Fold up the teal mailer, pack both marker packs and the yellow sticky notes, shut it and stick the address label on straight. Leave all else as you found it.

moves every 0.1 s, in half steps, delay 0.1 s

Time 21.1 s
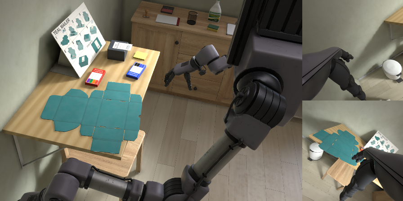C541 R558735553500600500402500521096t515488623i526605624m505606625r484606622l460602603e657660567 L437735378500600500598500480096t515512623i526395624m505394625r484394622l460398603e541697375

hold
Lm500502500
Lm500519499r501511501l500502501
Lm500544485r504542494l505524507
Lm500555462r505563467l511553495
Li500501500m500540456r503550447l512560467
Lr501521458l507538454
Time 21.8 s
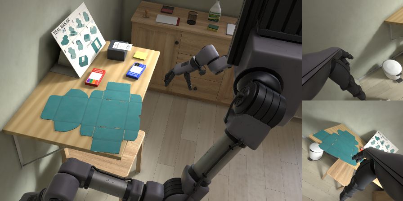C541 R558735553500600500402500521096t515488623i526605624m505606625r484606622l460602603e657660567 L437735378500600500598500480076t515512623i526395624m505448599r489451602l469440606e541697375

Lr500504480l501510466
Li500499500m500501494r500501493l499498485
Lm500500495r500500495l500499494
Rm500498500
Rm500481499r501490501l500498501
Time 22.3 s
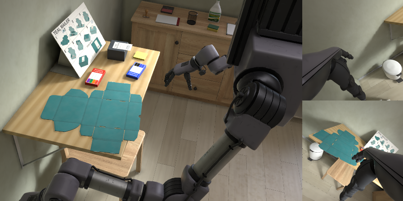C541 R558735553500600500402500521096t515488623i526605624m505606625r484606622l460602603e657660567 L437735378500600500598500480072t515512623i526395624m505457575r489460567l473462561e541697375

Rm500456485r504458494l505476507 Ll500500499
Rm500445462r505437467l511447495
Ri500499500m500459456r503450447l512440467
Rm500483469r501478458l507462454
Rr500496480l501490466
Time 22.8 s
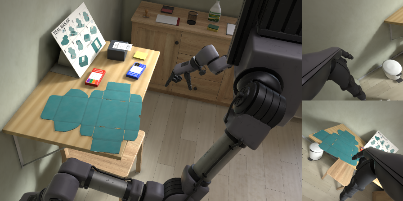C541 R558735553500600500402500521072t515488623i526604625m505545585r489540580l473540586e657660567 L437735378500600500598500480072t515512623i526395625m505456574r489460567l473463560e541697375

Ri500501500m500499494r500499493l499502485
Rm500500496r500500495l500501494
R500506500r500501496e500506500 L500506500
R500520500e500518500 L500518500e500520500
R500536500l500500499e501538498 L500536500e500534500
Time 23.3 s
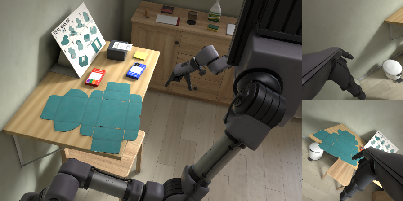C541 R558736554500600500402500521072t515488623i526605624m505544575r489540566l473537560e657660567 L437736378500600500598500480072t515512623i526395625m505456574r489460567l473463560e541697375

R500546500e507560481 L500546500e500542500
R498552499e512574468 L500552500e501542503
R499548497e508562479 L500548500e501542503
R500540500e501542498 L500542500e500542500
R500530500e492516523 L500530500e499538497
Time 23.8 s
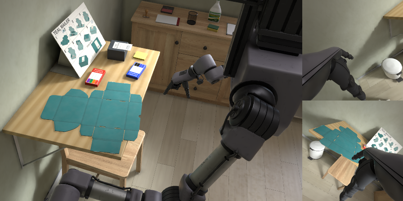C541 R558748553500600500402500521072t515488623i526605625m505544575r489540566l473537560e659675562 L437748378500600500598500479072t515512623i526395625m505456574r489460567l473463560e541708375

R500516500e485494535 Le499528496
L500504500
hold
hold
hold
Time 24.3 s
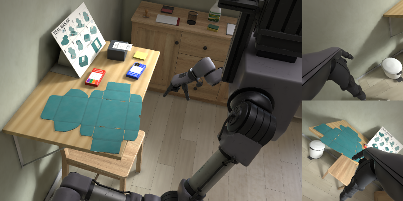C541 R558751553500600500402500521072t515488623i526605625m505544575r489540566l473537560e657676568 L437751377500600500598500480072t515512623i526395625m505456574r489460567l473463560e541713375

hold
B502496501
B505488503
B509479505
B513470507
B517461509
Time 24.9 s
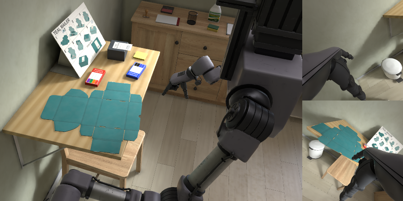C541 R556751558500600500402500520072t515488623i526605625m505544575r489540566l473537560e655676573 L437751381500600500598500480072t515512623i526395625m505456574r489460567l473463560e540713379

B520455511
B523449513
B525445514
B527441515
B527439515
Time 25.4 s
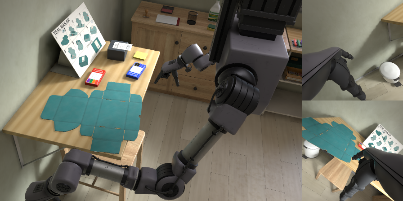C541 R545751583500600500401500516072t515488623i526605625m505544575r489540566l473537560e644676602 L434751401500600500599500485072t515512623i526395625m505456574r489460567l473463560e537713404

B528438515
B527440515
B526442514
B525445514
B523449513
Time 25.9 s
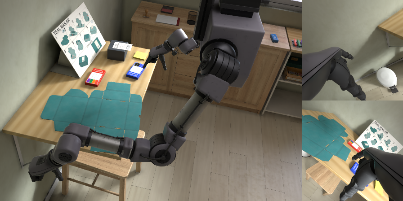C541 R530751615500600500400500510072t515488623i526605625m505544575r489540566l473537560e627676640 L429751427500600500600500490072t515512623i526395625m505456574r489460567l473463560e532713436

B520456511
B517462509
B513471507
B509479505
B505488503
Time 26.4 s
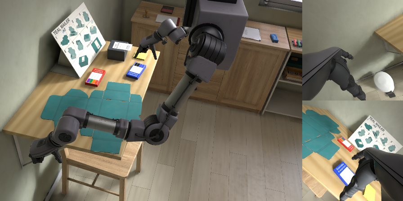C541 R517751637500600500400500506072t515488623i526605625m505544575r489540566l473537560e613676665 L424752445500600500600500494072t515512623i526395625m505456574r489460567l473463560e527713458

hold
hold
hold
hold
hold
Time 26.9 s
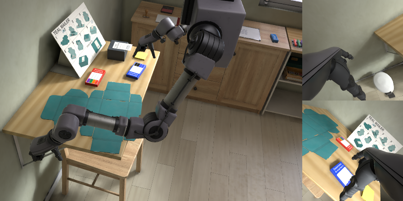C541 R516751639500600500400500505072t515488623i526605625m505544575r489540566l473537560e612676668 L423751447500600500600500495072t515512623i526395625m505456574r489460567l473463560e526713460

hold
R454472503505498527500t500503501i500497501 L471476462484482520500t500497501i500503501
R408444501508494554500t500506501i499494501 L444452426470464542500t500494501i499506501
R395430489511488564500t500509501i499491501 L434428425462466557500t500491501i499509501
R405428476513482564500i500495500 L437412445461476560500t500490500i499510500
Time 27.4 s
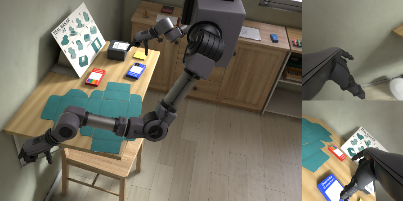C541 R502743640475597504403475502065t515492624i525600626m505544575r489540566l473537560e613681665 L415744436481597485597520510064t515508624i525400626m505456574r489460567l473463560e526713461

R428434446507470558500t500505500i500496500 L443402481460492562500t500490499i499510499
R452442416497458548500t500505501i500496501m500500499 L444396518460508562500t500490495i499510494
R482452404490450535500t500514501i499486501m500500497r500500498l500500498 L452408555467526556500t500490490i499510490
R506460402485446524500t500501500i500501500m500499500r500500501l500501500 L461420577476540549500t500490486i499509486
R522462404484444520500t500505500i500496500m500500499r500500499l500500499 L475432587487546542500t500490489i499509490
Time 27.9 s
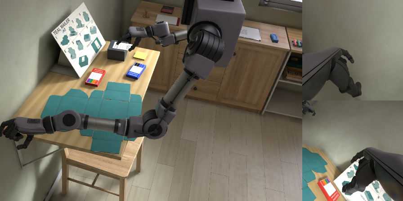C541 R488727621438577487427437474045t515506625i524587627m505544573r489540565l473538559e612696653 L398717438434565462572569491038t515490617i524418618m505456574r489460567l473462560e526715466

R528464400487442523500t500493499i501506499m500500502r500500501l500500501 L486436586493550538500t500490494i499509494
R516488397505442527500 L497438584494548534500t500495499i500499500
R500520396524446528500m500500501 L508444584493548531500t500491498i499509497m500500499r500500498l500500499
R485554395536450519500 L516466597489550526500t500498500i500503500m500500501r500500499l500499500
R478582398540454506500 L525494611484554515500t501497499i500504499m500500501l500499500
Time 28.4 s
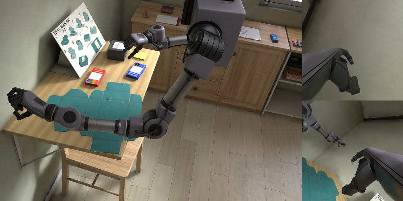C541 R491725592436566460465429440054t515500624i525593626m505543574r489540566l473538559e608707643 L396700463407536493536584460020t515477608i523429609m505456574r489460565l473462559e526715466

R473596409543458492500 L531524618480554503500t501489497i499510496m500500498r500500498l500500498
R471600417543462482500 L534546612477550492500t500501500i500501500m500500499r500500501l500501500
R467602422545466470500 L539564604478548484500t500501500i500501500r500500501
R463604420551468459500 L546576596476548478500t499505502i500495503m500500501
R465586428555472450500 L550582580476544472500m500500501
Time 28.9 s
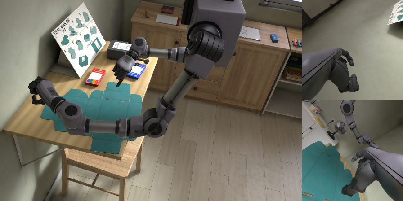C541 R484752569460587472484464408054t515499624i525593626m505544574r489540566l473538559e584725616 L405711494413542527514573433015t516475608i523433609m505457573r489460566l473463559e527716469

R470568436557478444500 L554590573477542468500i500498501
R481556459538488459500 L560596562477540464500
R494558483515496482500 L567598554476536461500
R502564501504498495500 L574600542475532457500
R502566501 L578602531473532452500
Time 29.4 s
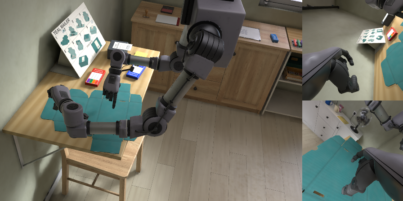C541 R480772558493600500491500400054t515499624i525593626m505544574r489540566l473538559e560727594 L423737513442572539507552415017t515476609i523431610m505457574r489460566l473463559e527717471

R500550500 L579596516471528451500
R502534501 L583592507470524449500
R502526501 L589590494467522445500
R498522499 L590584486467518445500
R500518500 L562576488478512462500
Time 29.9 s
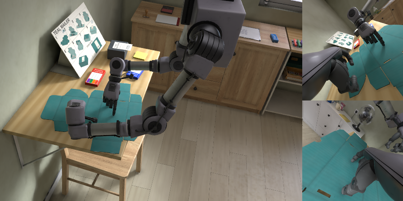C541 R480782558493600500492499400054t515499624i525593626m505544574r489540566l473538559e559727594 L447763514490597523504523403017t515476609i523431610m505457574r489460566l473463559e527717473

L525568494489506483500
Ri500501500 L505562498
Rt499501500 L503560499
L503542499
Rt498501501
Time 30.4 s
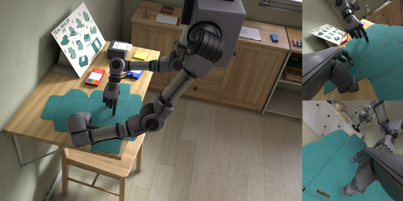C541 R480782558493600499492499400055t516499624i525593626m505544574r489540566l473538559e559727595 L453781513503599516502516401017t515476609i523431610m505457574r489460566l473463559e524717476

Ri500502500
hold
Rt498501500 L500500500
hold
Rt499501500i500498500 L501502498
Rt499506501i499493501m500500498r500500498l500500498 L499510496
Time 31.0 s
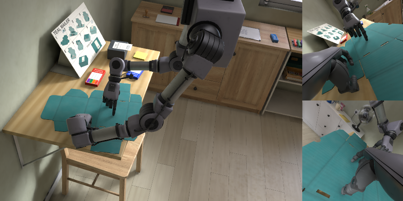C541 R480782558494600500492499400055t516499625i525593626m505544574r489540566l473538559e559727594 L453782513503599515502515401017t515476609i523431610m505457574r489460566l473463559e524716476

Rt499508501i499491501m500500497r500500497 L500518494
Rt499507501i499494501m500500497r500500497l500500497 L499522496
Ri499493501m500500497r500500497 L501518498
Rt499509501i499492501m500500497r500500497l500500498 L502508507
Rt499510501i499490501m500500497r500500497l500500498 L502502511
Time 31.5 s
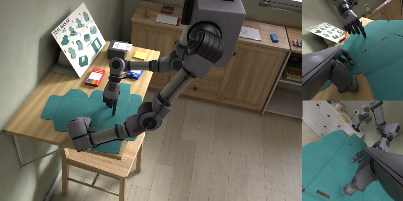C541 R480782558494600499492499400055t516498625i525592626m505544570r489540562l473538556e559727594 L453786512503599515502515401017t515476609i523431610m505457574r489460566l473463559e522715476

Rt500513501i499488501m500500497r500500497l500500498 L501502515
Rt500515501i499486500m500500497r500501497l500501498 L502500513503498499500t500500499
Rm500500497l500501498 L503496510
Rt500511500i499491500m500500497r500501498l500501498 L505490504t501498498
Rt500507500i500495500r500501498l500501498 L502480505
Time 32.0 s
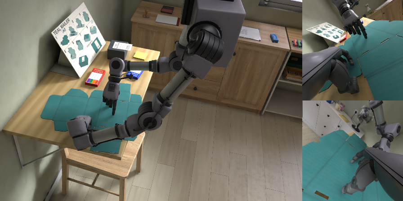C541 R479782558493600499492499400051t515501625i524589626m505544565r488541558l473539553e559727594 L453785514503599516503516401019t514478609i523431610m505457574r489460566l473463559e522716477

Rt500505500i500497500m500501498r500501499 L503472510
Rt500503500i500499500m500501500r500501500l500501500 L503466516t501497499
Rt500502500i500500501m500500502r500500502l500500501 L503464520
Rt500501500i500501500m500500504r500499503l500499502 L505464527t501496499
Rm500499504r500499504l500499503 L505468532
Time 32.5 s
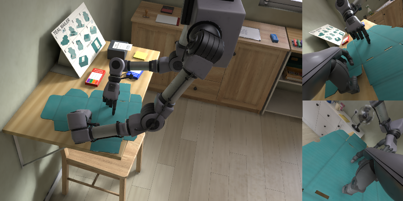C541 R479782558493600499492499400050t515502625i524590626m505544565r488542557l472540552e559727594 L453777516503599516503516401020t515478608i523431610m505457574r489460566l473463559e525717477

Rt500499500i500502500m500500504l500499503 L504474536t501495499
Rr500500503l500499503 L505480540
Rm500500503 L506484547
Rr500499502l500500502 L505492551
Ri500502500r500499502 L506502553
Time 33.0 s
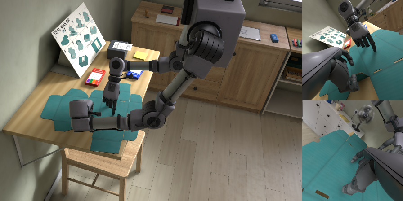C541 R479782558493600499492499400050t515502625i524590626m505544570r489541562l473538556e559727595 L454770527503599516503516401015t516474607i523431610m505457574r489460566l473463559e526719482

Rt500498500m500500501 L506512549t500500501
Ri500502500m500500501 L506522543t500502502
L504530536
Rm500500501r500500501 L504536531t500504502
Rl500500501 L502534524t500503501
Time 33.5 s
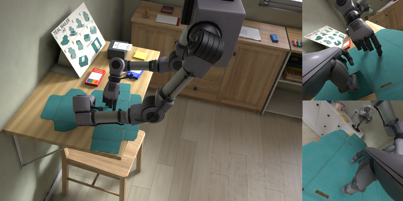C541 R479782558493600499492499400050t515502625i524590626m505544572r489540564l473538557e559727594 L454775539504599516503516401016t516474608i523431610m505457574r489460566l473463559e526719490

L503534520
L502532518
L502530513t499501500
L502522507
L503510503
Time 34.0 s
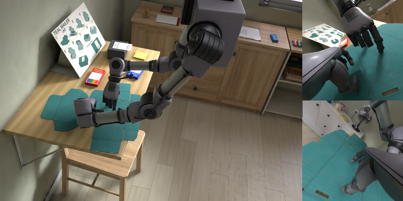C541 R479782558493600499492499400050t515502625i524590626m505544573r489540565l473538558e559727594 L455784544504599516503516401018t516477609i523431610m505457574r489460566l473463559e523718494

L503496499
L502476490
L501456481
L499444474
L500442470t500499500
